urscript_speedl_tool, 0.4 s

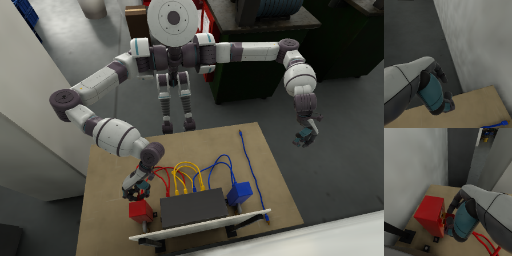R -220 898 202, 17 86 -48, -99 13 -11, 1, tips 21 42 132, 27 72 136, 9 56 78. L 595 847 460, -27 80 -54, -89 -42 -17, 16, tips 24 -33 133, 25 -84 135, 9 -54 93. Base. Camera 1069, 2 83 56, 100 -3 0

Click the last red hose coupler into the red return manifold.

speedl(in_tool([-0.002, 0.002, 0.012, 0.00, 0.00, 0.00]), a=5) # right
rq_move(254) # right
set_thumb([0.000, 0.000, 0.000]) # right
set_index([0.000, 0.000, 0.000]) # right
set_middle([0.000, 0.000, 0.000]) # right
speedl(in_tool([0.000, 0.000, 0.000, 0.00, 0.00, 0.00]), a=5) # left
rq_move(221) # left
set_thumb([0.000, 0.000, 0.000]) # left
set_index([0.000, 0.000, 0.000]) # left
set_middle([0.000, 0.000, 0.000]) # left
set_base([0.001, 0.000, 0.002])
